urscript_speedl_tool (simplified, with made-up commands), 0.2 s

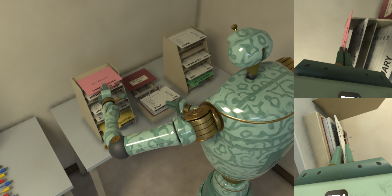R 58 1160 1168, -83 12 55, -8 -99 10, 13. L -284 922 1081, -26 -1 96, 1 100 1, 1. Base. Camera 2041, -4 69 73, 100 6 0

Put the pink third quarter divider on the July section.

right: speedl(in_tool([-0.067, 0.005, -0.143, -0.08, -0.02, -0.03]), a=5)
right: rq_move(203)
left: speedl(in_tool([0.068, -0.003, -0.198, 0.00, 0.00, 0.00]), a=5)
left: rq_move(255)
set_base([0.000, 0.000, 0.00])
